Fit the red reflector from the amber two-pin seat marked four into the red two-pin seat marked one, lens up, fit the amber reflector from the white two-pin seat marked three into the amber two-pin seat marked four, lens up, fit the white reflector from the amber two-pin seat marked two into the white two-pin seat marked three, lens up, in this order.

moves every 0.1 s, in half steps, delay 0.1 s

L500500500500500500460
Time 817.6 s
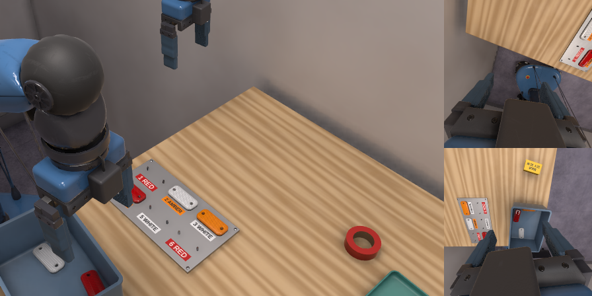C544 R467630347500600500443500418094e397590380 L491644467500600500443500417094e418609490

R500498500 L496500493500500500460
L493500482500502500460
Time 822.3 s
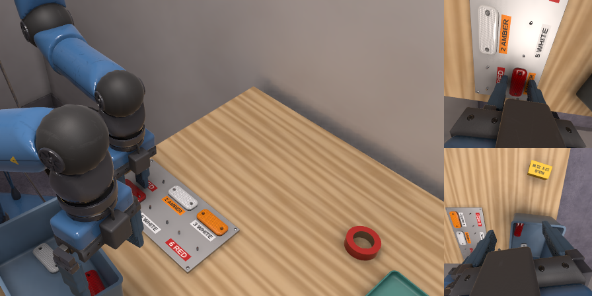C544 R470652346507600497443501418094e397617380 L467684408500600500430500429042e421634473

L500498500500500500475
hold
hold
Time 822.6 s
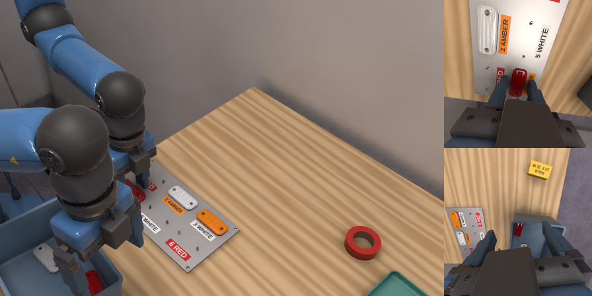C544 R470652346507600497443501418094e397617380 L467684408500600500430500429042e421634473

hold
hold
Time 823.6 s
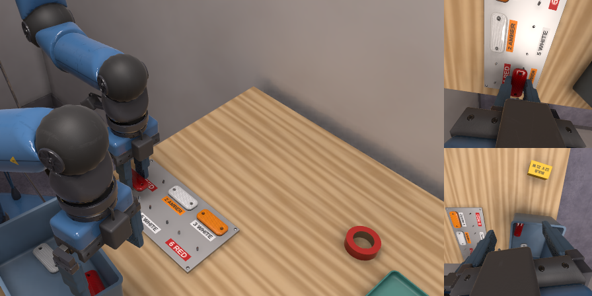C544 R470652345507600497443501418094e397617380 L469676411500600500430500429027e422634473

L535516538
L524528524
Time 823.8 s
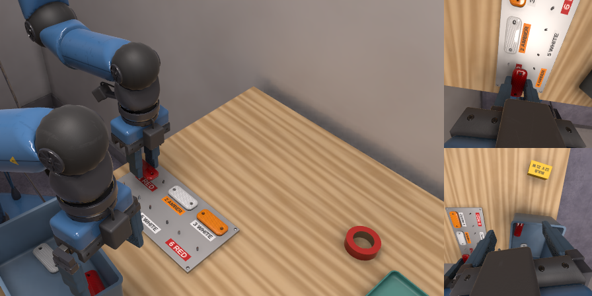C544 R470652346507600497443501418094e397617380 L474675416500600500430499429027e423634475

L510526512
L503516503
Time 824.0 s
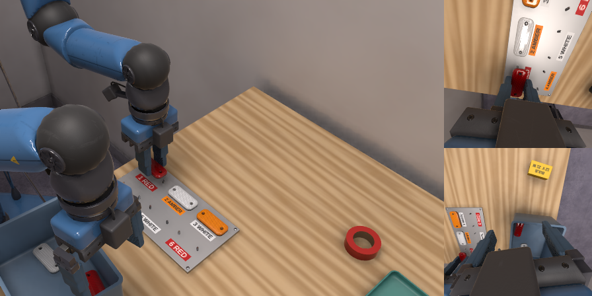C544 R470652346507600497443501418094e397617380 L477678419500600500430500429027e423634476

L500508500
hold
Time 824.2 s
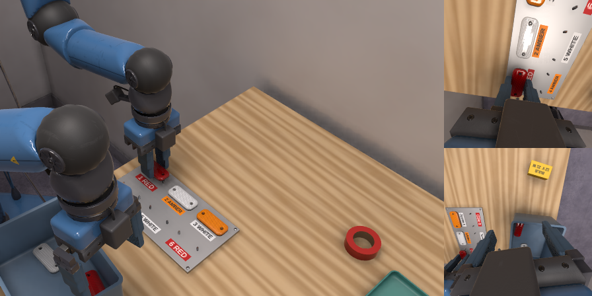C544 R470652346507600497443501418094e397617380 L477680419500600500430500429027e423634476

hold
hold
L500502500
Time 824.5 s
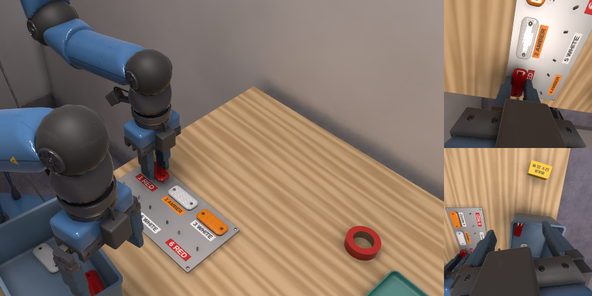C544 R470652346507600497443501418094e397617380 L477680419500600500430500429027e423634476

L500504500
L500508500
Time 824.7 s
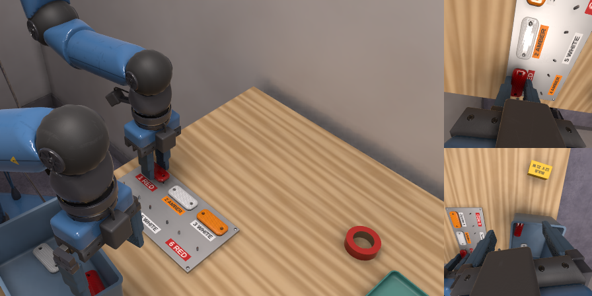C544 R470652346507600497443501418094e397617380 L477681419500600500430500429027e423634476

L500510500
L500510500
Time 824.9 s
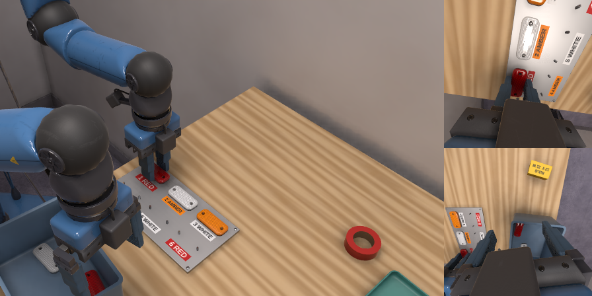C544 R470652346507600497443501418094e397617380 L477682419500600500430500429027e423634476

L500508500
L498508501
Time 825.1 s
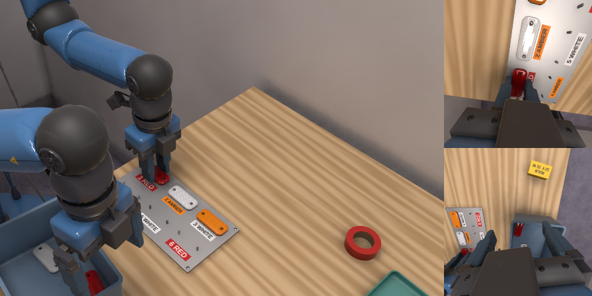C544 R470652346507600497443501418094e397617380 L478683419500600500430500429027e423634477

L498508501500500500515
hold
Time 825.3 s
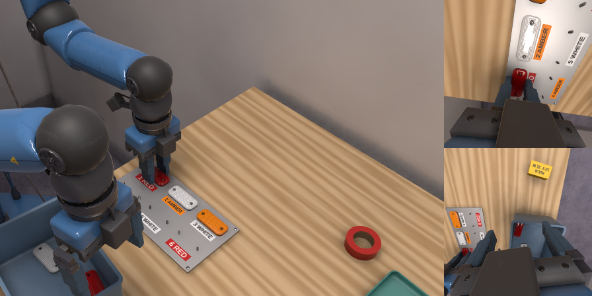C544 R470652346507600497443501418094e397617380 L477684419500600500430500429027e423634477

L500502500
hold
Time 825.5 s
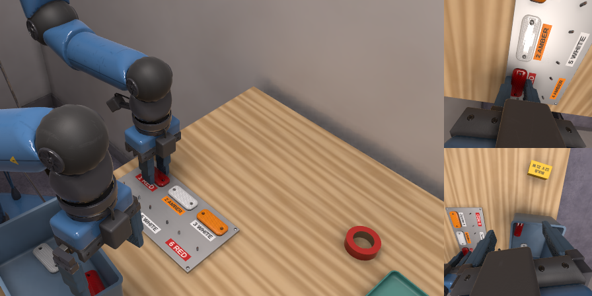C544 R470652346507600497443501418094e397617380 L477684419500600500430500429031e423634477

hold
hold
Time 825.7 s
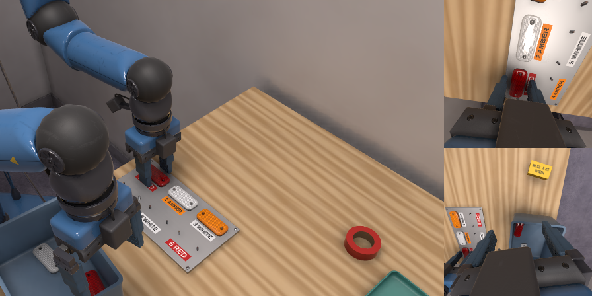C544 R470652346507600497443501418094e397617380 L477684419500600500430500429042e423634477

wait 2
L500490500
L502478499
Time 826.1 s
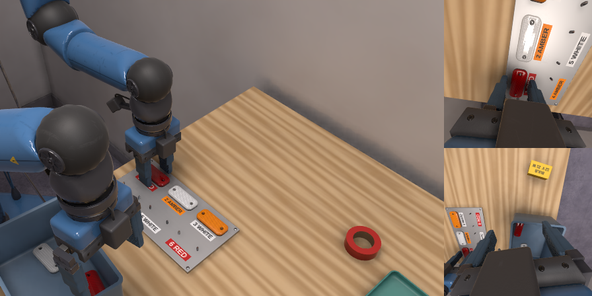C544 R470652346507600497443501418094e397617380 L477684419500600500430500429042e423634477

L512468487
L529464472
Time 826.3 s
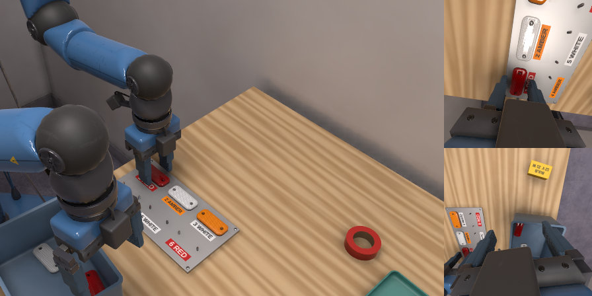C544 R470652346507600497443501418094e397617380 L478682419500600500430500429042e423634476

L549476453
L566490435
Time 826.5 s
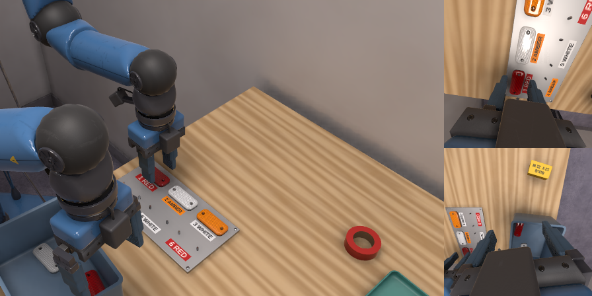C544 R470652346507600497443501418094e397617380 L481678416500600500430500429042e426633473

L570498432
L567498434
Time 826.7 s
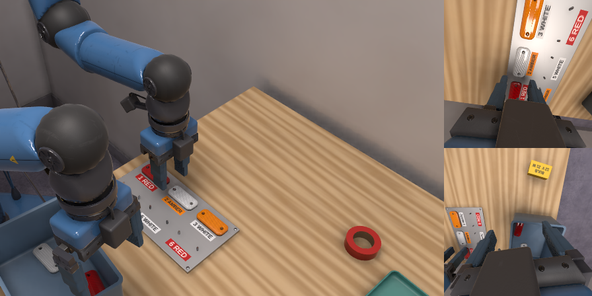C544 R470652346507600497443501418094e397617380 L488677409500600500430500429042e433629466

L560498441
L552500450
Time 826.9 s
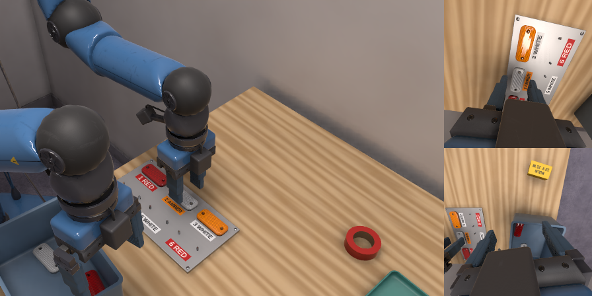C544 R470652345507600497443501418094e397617380 L495677402499600500430500429042e440623459

L541502462
L531504471
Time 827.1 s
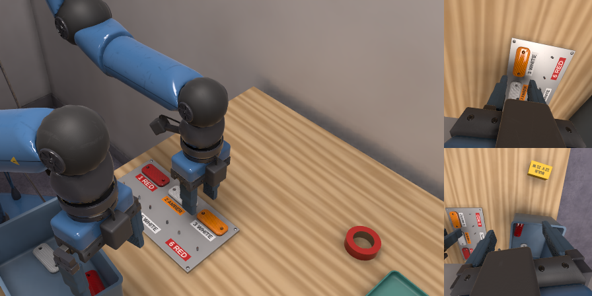C544 R470652345507600497443501418094e397617380 L501677396499600500430500429042e446617453

L518508482
L511508491
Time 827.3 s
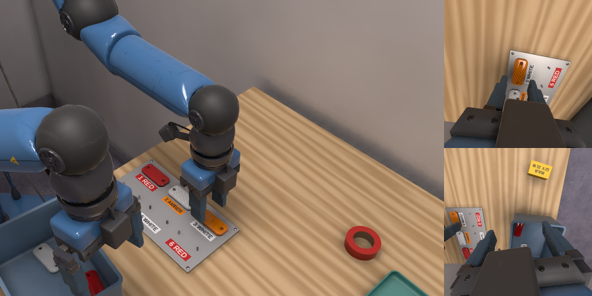C544 R470652346507600497443501418094e397617380 L505678392500600500430500429042e449613450

L505504496
hold
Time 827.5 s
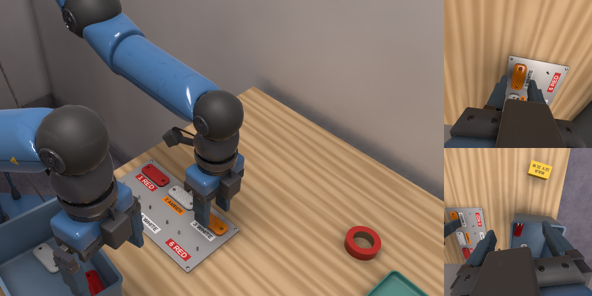C544 R470652345507600497443501418094e397617380 L506679391500600500430500429042e451611448

hold
hold
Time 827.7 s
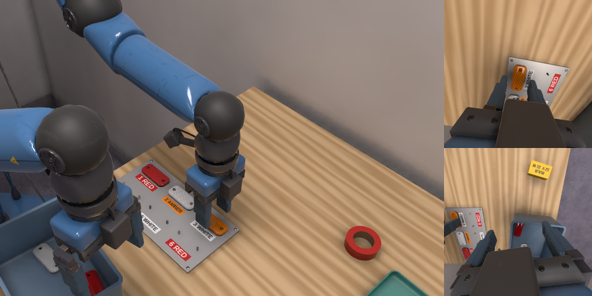C544 R470652346507600497443501418094e397617380 L506679391500600500430500429042e451611448

L500508500
L500516500
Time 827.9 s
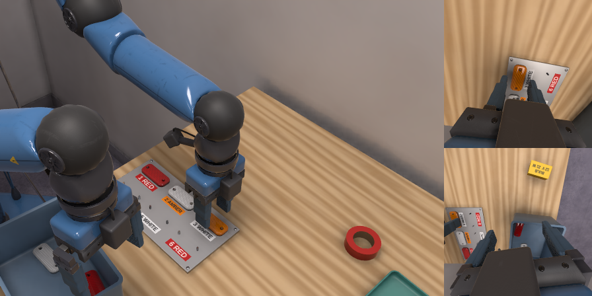C544 R470652346507600497443501418094e397617380 L506679391500600500430500429042e451611448

L500518500
L498518501
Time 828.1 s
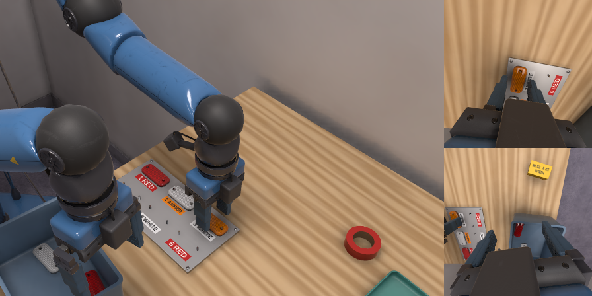C544 R470652346507600497443501418094e397617380 L506681391500600500430500429042e451611448

L498514501
L500508500
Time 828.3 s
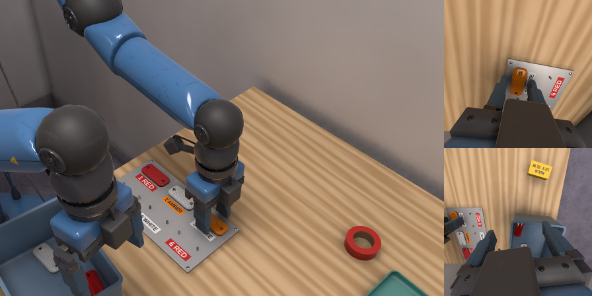C544 R470652345507600497443501418094e397617380 L506683391500600500430500429042e451610448

L500502500
hold
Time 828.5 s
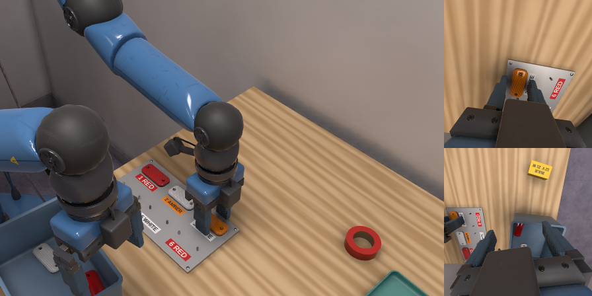C544 R470652346507600497443501418094e397617380 L506684391500600500430500429042e451610447

hold
L500500500500500500475
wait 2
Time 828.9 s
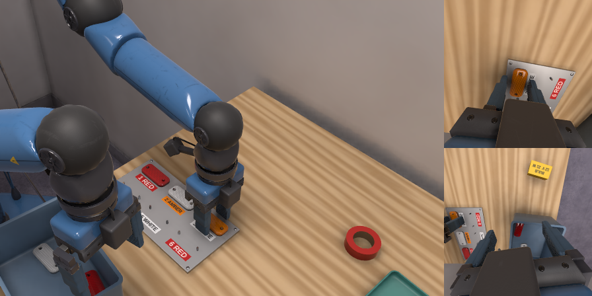C544 R470652346507600497443501418094e397617380 L506684391500600500430500429042e451610447

hold
hold
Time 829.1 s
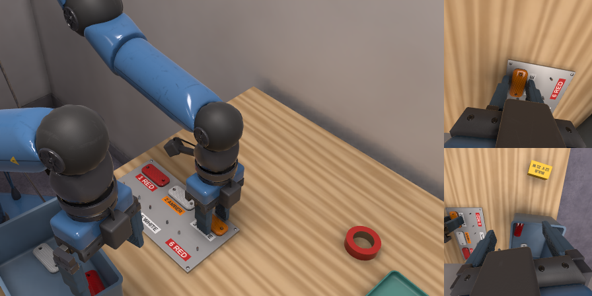C544 R470652346507600497443501418094e397617380 L506684391500600500430500429030e451610447

hold
L498498501
L498490501
